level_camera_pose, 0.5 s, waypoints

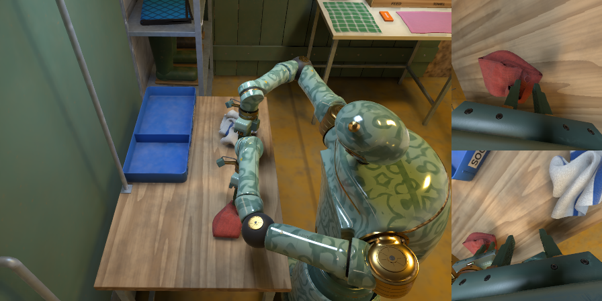R 72 865 860, -8 99 -15, 45 17 87, 51. L 48 953 665, -16 94 -31, 42 35 84, 26. Base. Camera 1796, 0 72 69, 100 -1 0
R518716465492599485545517587051 L512738416484594469542535584026 B500500500

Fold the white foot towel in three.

R518716465492599485545517588051 L509720410493599488558514580036
